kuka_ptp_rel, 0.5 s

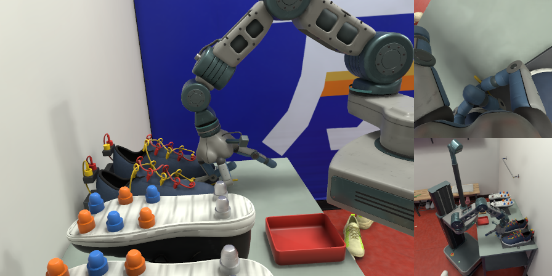R joints 34 -86 50 92 1 55 -3, 424 183 18, -16 -22 -96, 58 77 -28, 81, tips 0 -124 138, 8 0 129, 0 -24 98, -8 0 129. Torso joints 576. Base. Camera -122 708 433, 72 -60 -34, -66 -75 -7

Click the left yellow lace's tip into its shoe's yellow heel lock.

PTP_REL {A1 3.80, A2 -3.11, A3 -11.26, A4 1.46, A5 -1.08, A6 3.79, A7 1.34}
GRIP(80.9)
